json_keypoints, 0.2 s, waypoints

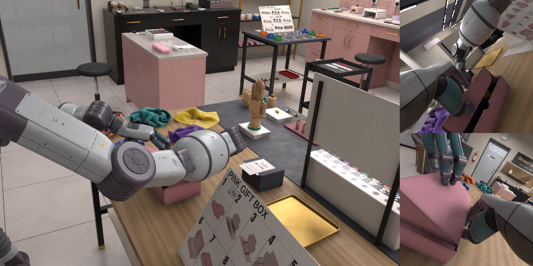R 710 -40 37, -13 17 -98, -8 98 18, 9, tips 22 43 154, 29 73 154, 6 73 155. L 574 -6 120, 43 -13 -89, -73 53 -43, 43, tips 23 -26 153, 29 -89 154, 6 -89 154. Base. Camera 165 -1106 794, 42 79 -44, 89 -46 3
{"right": {"points": [725.2, -61.1, 154.4, 711.1, -54.7, 34.5, 708.6, -26.1, 39.9], "thumb": [21.6, 43.1, 153.5], "index": [29.2, 72.8, 154.4], "middle": [6.2, 72.6, 154.7]}, "left": {"points": [522.0, 9.5, 227.5, 551.0, 10.9, 106.9, 597.1, -22.1, 134.1], "thumb": [23.3, -26.1, 153.4], "index": [29.5, -89.4, 154.5], "middle": [6.1, -89.3, 154.2]}, "base": [0.0, 0.0, 0.000]}

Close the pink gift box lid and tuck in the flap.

{"right": {"points": [725.1, -61.0, 153.9, 711.1, -54.9, 33.9, 708.6, -25.9, 39.3], "thumb": [21.7, 42.9, 153.6], "index": [29.3, 73.4, 154.6], "middle": [6.2, 72.8, 154.8]}, "left": {"points": [516.7, 9.5, 215.4, 545.9, 10.3, 94.9, 592.4, -21.6, 122.2], "thumb": [23.3, -26.1, 152.4], "index": [29.5, -90.4, 154.5], "middle": [6.1, -90.4, 154.1]}, "base": [-0.1, 0.0, 0.000]}
